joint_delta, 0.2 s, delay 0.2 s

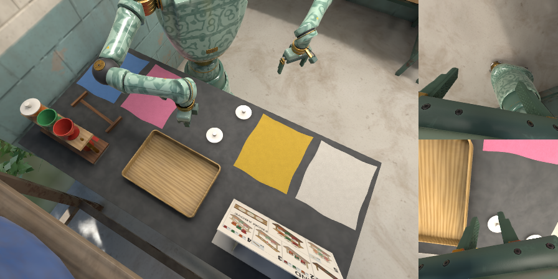R joints 79 46 -75 104 -141 118 -45, 471 -226 163, -2 -1 -100, -88 48 1, 36. L joints 40 73 -54 127 98 -101 81, 343 333 85, 0 0 -100, 0 -100 0, 110. Torso joints 342. Base. Camera 935 -290 1035, -37 12 -92, 35 93 -2

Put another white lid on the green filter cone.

R466367486391465447563503 L500500500500500501499500 B500500500
